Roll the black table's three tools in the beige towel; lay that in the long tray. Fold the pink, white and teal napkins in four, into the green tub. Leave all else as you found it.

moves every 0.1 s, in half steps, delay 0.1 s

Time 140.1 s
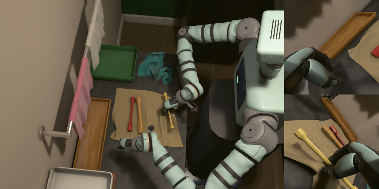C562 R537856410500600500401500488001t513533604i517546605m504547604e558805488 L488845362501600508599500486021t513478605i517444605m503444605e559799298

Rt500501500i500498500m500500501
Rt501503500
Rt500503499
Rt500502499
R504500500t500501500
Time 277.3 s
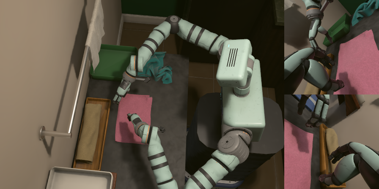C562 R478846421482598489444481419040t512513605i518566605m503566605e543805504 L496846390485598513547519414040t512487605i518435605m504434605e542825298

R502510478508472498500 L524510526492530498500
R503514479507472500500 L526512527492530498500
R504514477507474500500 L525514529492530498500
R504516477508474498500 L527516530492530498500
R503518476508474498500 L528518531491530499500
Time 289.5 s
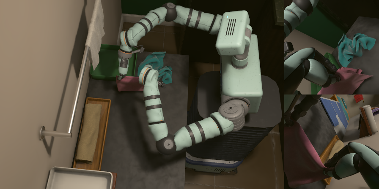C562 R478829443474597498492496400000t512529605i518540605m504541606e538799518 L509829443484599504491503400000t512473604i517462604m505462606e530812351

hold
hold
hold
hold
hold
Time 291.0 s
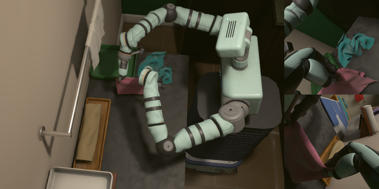C562 R478829441474597499492497400000t512529605i518540605m504541606e538799518 L509829442485599505491503400000t512473604i517462604m505462606e530812352

hold
hold
hold
hold
hold
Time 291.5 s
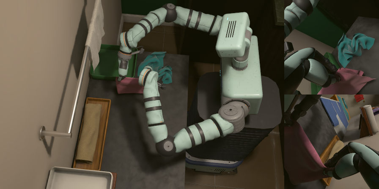C562 R478829441474597499492497400000t512529605i518540605m504541606e538799518 L509829442485599505491503400000t512473604i517462604m505462606e530812352

hold
hold
R495498501 L495498501
R487498502501500503500 L487498502
R479498504500500504500 L477498503501500503500
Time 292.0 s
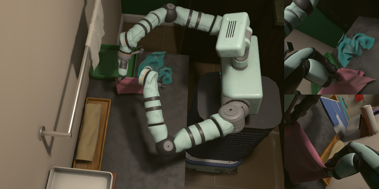C562 R477829441474597499492497400000t512529605i518540605m504541606e538799517 L508829442485599505491503400000t512473604i517462604m505462606e530812352

R474498505500500507500 L472498504500500504500
R471498506500502507500 L471498506500500504500
R472498509500502507500 L473498507500500504500
R473500510500500507500 L473498507501500505500
R473500510500500507500 L473498510
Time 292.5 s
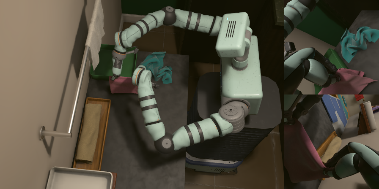C562 R469830443469595499491497400000t512529605i518540605m504541606e537800514 L500830443482598505491503400000t512473604i517462604m505461606e529813355

R473500510500502507500 L474500513501500503500
R472500512500502507500 L474500513500500504500
R473500514502500508500 L474500513501500505500
R475500515501500510500 L473500514501498505500
R476500514 L475500515500498504500
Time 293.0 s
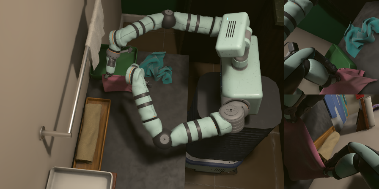C562 R461831446463593500491497400000t512529605i518540605m504541606e536802510 L491831446479598506490504401000t512473604i517462604m505461606e527814360

R476500516500502507500 L476500516500500504500
R479500520500502507500 L479500520501500505500
R480502523500500507500 L480500523501500505500
R483502525500500507500 L483500525500500504500
R487502527500500507500 L487502527500500504500
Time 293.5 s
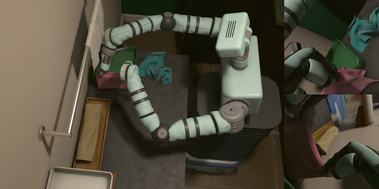C562 R453832451458591501491496400000t512529605i518540605m504541606e535803507 L484832451475597506491504401000t512473604i517462604m505461606e525814367

R493504531501500505500 L494502529
R502506532 L501504533502500504500
R505504531501500503500 L504504533
R504504533 L505506531501498503500
R504506533 L505506531
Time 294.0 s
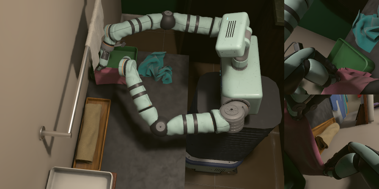C562 R451833459454589501491497400000t512529605i518540605m504541606e536805512 L481834459473596506490504401000t512473604i517462604m505461606e525815375

R505508531 L505506531499500502500
R505508531e504502514 L507506532
R505508531 L507506532501500503500
R506508529 L505508531
R506510529 L505510531
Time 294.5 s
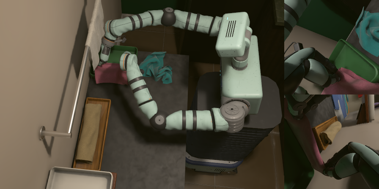C562 R451836468454589501491497400000t512529605i518540605m504541606e538807519 L482836468472596506491503400000t512473604i517462604m505461606e524815382

R505510531 L506510529
R503510530498500499500 L506510529501500503500
R505512526 L505512526
R505514526 L507512527499500502500
R505514526498500499500 L507514527
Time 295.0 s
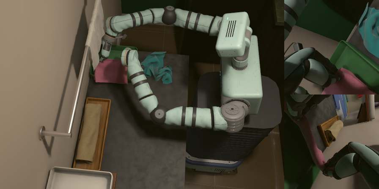C562 R452840476455589500491496400000t512529605i518540605m504541606e540810524 L482840476471595506491503400000t512473604i517462604m505461606e525816389

R508516526 L506514525499500502500
R507514523 L507514523
R506512517 L506512517
R505508512 L505508512501500503500
R503504506 L505504507
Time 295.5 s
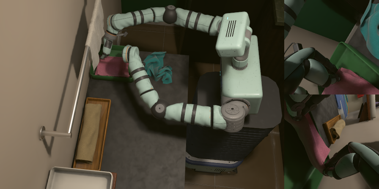C562 R453845483455589499491495401000t512529605i518540605m504541606e541813528 L483845483470595505491502400000t512473604i517462604m505461606e526818396

R503500502
hold
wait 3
L504496498
L505496496
R503498495
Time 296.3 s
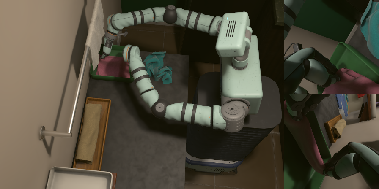C562 R453846484455589500491495401000t512529605i518540605m504541606e542814528 L483846484469595505491502400000t512473604i517462604m505461606e526818396

hold
R504496498
hold
R503498502 L504496500
R502502504498500499500 L504500505
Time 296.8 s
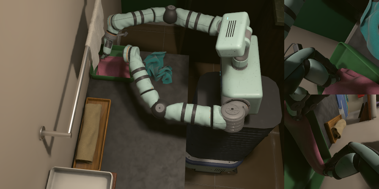C562 R453846484455589500491495401000t512529605i518540605m504541606e542814528 L483846484469595505491502400000t512473604i517462604m505461606e526818396

R502504508 L504504509497500501500
R505508512 L503508511
R505510515499500502500 L505508512
R504510514 L505510512
R502510513497500501500 L503510511497500501500
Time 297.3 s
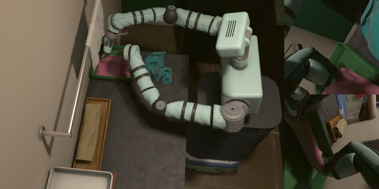C562 R453849487455589498491494401000t512529605i518540605m504541606e542815529 L484848487469595504491501400000t512473604i517462604m505461606e527818400

R503510511 L503512511
R505510512 L505512512
R505512512 L505512512497498501500
R503512511497500501500 L503512511
R503512511 L504512509497500501500
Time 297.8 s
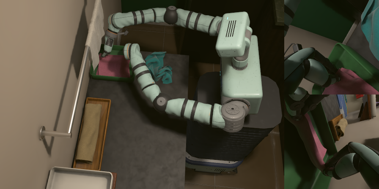C562 R453852491455589497491492401000t512529605i518540605m504541606e543818531 L484853491469595501491498400000t512473604i517462604m505461606e529819405

R503512511497500501500 L504512509
R506512510 L504512509499500502500
R506514510497500501500 L507512509497500501500
R504514509 L505512507497500501500
R503514506497500501500 L505514507497500501500
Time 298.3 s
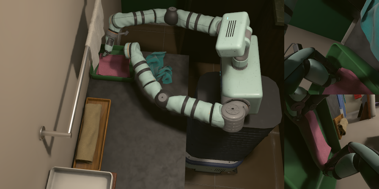C562 R453857494455589494491489401000t512529605i518540605m504541606e545821532 L484857494469595499491496400000t512473604i517462604m505461606e531820409

R503514506 L506514506497500501500
R504514505497500501500 L504512505
R504512505 L504512505497500501500
R503508502 L503510502
R504504500 L504504500
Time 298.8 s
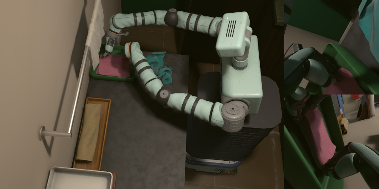C562 R453862496455589492491487401000t512529605i518540605m504541606e545824532 L484862497469595497491494401000t512473604i517462604m505461606e533820414

R503502499 L504500498
hold
hold
hold
R503496499498500499500t503519494i499491496m500495497 L504496498t502485495i499508496m499505497
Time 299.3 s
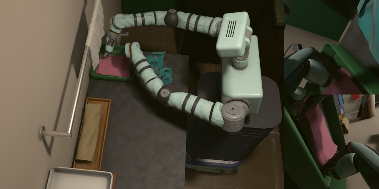C562 R454863497455589492491487401000t512529605i518540605m504541606e545825531 L484863497469595496491493401000t512473604i517462604m505461606e533821415

Rt502508497i500503500m499504498 Lt502493498i500498500m498496499
R503494499t501496499i500513501m499514500 L504494498t501502500i501485501m499483501
R504492498t501491500i500516501m499515500 L504492498t501506500i501482501m499483499
R504490498t500489500i499517500m500514500 L504490498t501509501i500483501m499486500
R505490499t500493500i500509499m500507499 L504490498t500506501i500491500m499492499
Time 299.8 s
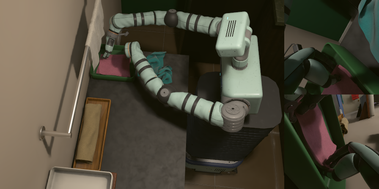C562 R453862497455589491491486401016t513525605i518553606m503554606e545824531 L484863497469595496491493401016t512475604i518448605m504447605e533820415

R505492499t500498500i500503500m500502500 L504492498i500497500m499495500
R504492498 L504492498
Ri500499500m500499500 L502492497m500498500
R504492498
L505494496t500499500m501501500
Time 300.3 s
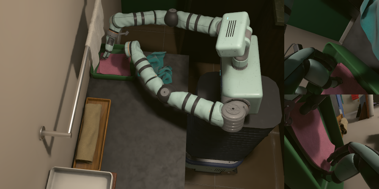C562 R454861497455589491491486401024t513521605i518558605m503558605e545824532 L484861498469595496491493401026t512480605i518442605m503440605e533820415

R504494498 L505494496
Lm500502500
hold
hold
R505486496t500495500i500506500m500506500 L503486495t500506500i500495500m500495500
R506474494502500501500t500492500i500508500m500508500e496484502 L503472495503500499500t500508500i500492500m500492500
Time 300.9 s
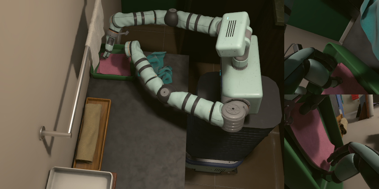C562 R454861497455589491491486401024t513521605i518558605m503557605e545824532 L484861498469595496491493401024t513479605i518442605m503442605e533820415

R506462494 L504460493
R509454493503502499500m500504500 L504454489505498499500
R512454491498510499500 L505454484509492496500i500499500
R514456492494518499500 L505456480512486495500
R516458493490522497500 L505458473514480496500
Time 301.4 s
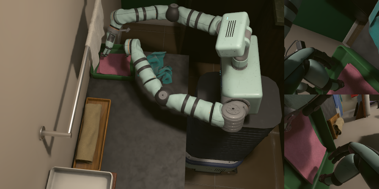C562 R455851496455589494486486402040t513513605i518565605m503566605e546819536 L484850495471596500495499400040t512486605i518434605m503434605e531817411

R518462492490524497500 L505462468516476496500
R522466490489526498500 L505468464516478496500
R524468491489524498500 L505470459514480496500
R524472491489522498500 L505474456512480495500e490500446
R524476491490522497500 L505478456512482495500
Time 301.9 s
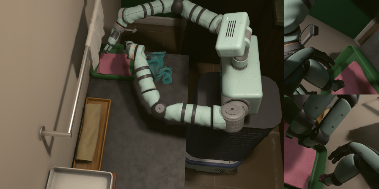C562 R460842494456590496463478410040t513513605i518565605m503566605e552814545 L485842486473596508516513402040t512487605i518434605m503434605e526818395

R523482493492518498500 L505482459511484497500
R520484493494514499500e512482514 L503486463508486498500
R517490494494512499500 L503488472506490497500
R513492494496508500500 L502492480504494498500
L503496490503496499500
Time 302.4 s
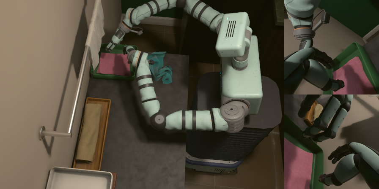C562 R465838493457590496449472418040t513513605i518565605m503566605e557809551 L486838477474596513529520406040t512487605i518434605m503434605e525819383

R504496498
L502496497
hold
R504496498 L502496497
R507492495497506501500 L501492487503494502500
R513486494492510502500 L500486472509488505500
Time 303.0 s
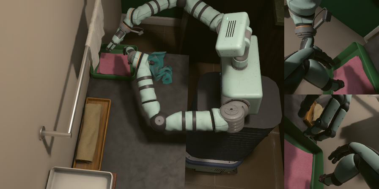C562 R465838493457590496448472419040t513513605i518565605m503566605e557809552 L486838476474596513531521407040t512487605i518434605m503434605e525819381

R519478491488514505500 L500480461513484505500
R523476488486518508500 L500476453518478506500
R523474488484520507500 L499474451518476508500
R521474487483520506500 L497474450517476507500
R521474487484520507500 L496474451518476506500
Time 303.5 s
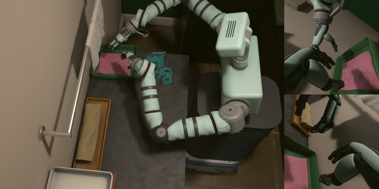C562 R470833490451587492438459433040t513513605i518565605m503566605e562807556 L485832465464591521545536419040t512487605i518434605m503434605e526823370

R520476489484520507500 L496476456518476508500
R518472490484518507500 L495474458518476508500
R518472490484518507500 L497472459517476507500
R516472489484520507500 L497474459517474507500
R513472489484520507500 L497474461518474508500
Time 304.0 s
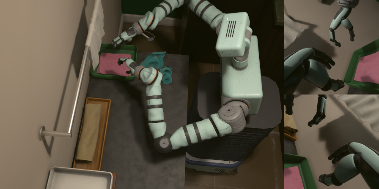C562 R475826488444582489431446452040t513513605i518565605m503566605e565810558 L483825454453584526559552439040t512487605i518434605m503434605e529828360

R513472489483520509500 L495472465517476510500
R511472490484518511500 L496472467516478512500
R511472490489516519500 L496472467513482517500
R511472490493514524500 L498472468512484523500
R511472490494512526500 L498472468511486525500
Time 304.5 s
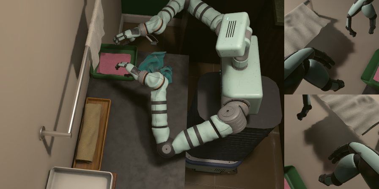C562 R477818485432573489432432472040t513513605i518565605m503566605e564817557 L480818444438573527562568460040t512487605i518434605m503434605e533834357

R509472489494512526500 L497474470511486525500e513518487
R509472489493514528500 L496474472510484527500e512516491
R509472489493514528500 L495472474510484527500
R508472491495514527500e488536477 L494472475511486525500
R508472491495512527500 L494472475511486525500
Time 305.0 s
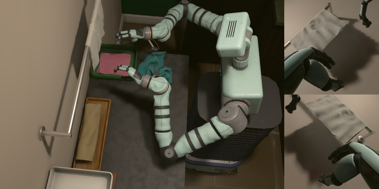C562 R478810483415553494448416485040t513513605i518565605m503566605e562829552 L478810436419553524548584476040t512487605i518434605m503434605e536839354

R506470490493512528500 L494472475512486528500
R506468490493514528500 L493470477512486528500
R506468490494514526500 L492470479511484525500
R505468491494512526500 L492470482511484525500
R505472491495512525500 L493472484509488524500
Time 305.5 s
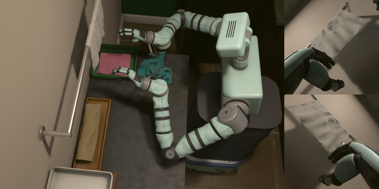C562 R479801481405530503470405496040t513513605i518565605m503566605e559838544 L475802430406530516529595491040t512487605i518434605m503434605e538844355

R502476492496510523500 L494476487508490521500
R501480494497508517500e490506482 L496482491507492516500e499500506
R502484497498506511500 L497488494505494512500
R504490498499502506500 L500490496
hold
